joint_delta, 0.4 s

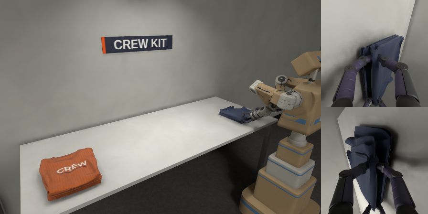R joints 97 -17 -135 113 -85 -52 57, 430 -97 848, 79 4 -61, -61 3 -79, 4, tips 0 -16 145, 0 5 145. L joints 98 -17 -134 113 -85 -51 57, 429 94 849, 79 -3 -62, 62 5 78, 4, tips 0 12 145, 0 -8 144. Torso joints 471. Base. Camera -545 1634 1633, 78 -51 -37, -55 -84 1

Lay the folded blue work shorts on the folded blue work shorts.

R514510514512508513483548t500483502i500533500 L509505509510500509495548t500522501i500471503 B500500500
